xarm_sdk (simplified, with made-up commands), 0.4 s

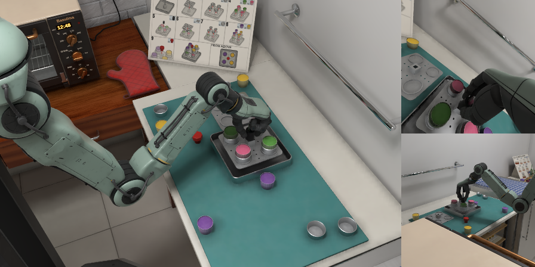R 599 241 911, 0 0 -100, 97 26 0, 18, tips 19 37 148, 30 74 149, 9 75 149, -13 51 67. Camera 385 -657 1866, 5 69 -72, 99 -13 -6
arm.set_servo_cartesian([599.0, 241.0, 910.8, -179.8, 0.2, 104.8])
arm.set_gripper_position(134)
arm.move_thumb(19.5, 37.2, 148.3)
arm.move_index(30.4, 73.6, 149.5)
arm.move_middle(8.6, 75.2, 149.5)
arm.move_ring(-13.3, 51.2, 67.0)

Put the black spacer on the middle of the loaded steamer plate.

arm.set_servo_cartesian([599.1, 241.1, 907.6, -179.9, 0.2, 104.8])
arm.set_gripper_position(24)
arm.move_thumb(21.5, 55.0, 143.2)
arm.move_index(28.9, 64.8, 146.7)
arm.move_middle(7.8, 66.4, 146.3)
arm.move_ring(-13.3, 51.2, 66.9)
